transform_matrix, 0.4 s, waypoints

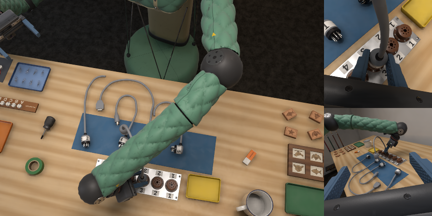R 692 -206 1083, 34 94 -7, 94 -34 0, 110. L 911 307 859, -46 46 -76, 70 72 1, 30. Camera 1019 431 1863, -35 -15 -93, -38 92 0
right matrix: 0.022 0.940 0.342 0.692 0.067 -0.342 0.937 -0.206 0.997 0.002 -0.071 1.083; gripper: 0.110
left matrix: -0.547 0.698 -0.462 0.911 0.522 0.716 0.463 0.307 0.654 0.012 -0.756 0.859; gripper: 0.030

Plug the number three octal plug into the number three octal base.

right matrix: 0.021 0.940 0.342 0.692 0.068 -0.342 0.937 -0.206 0.997 0.003 -0.071 1.083
left matrix: -0.546 0.698 -0.463 0.911 0.523 0.716 0.463 0.306 0.655 0.010 -0.756 0.857; gripper: 0.000
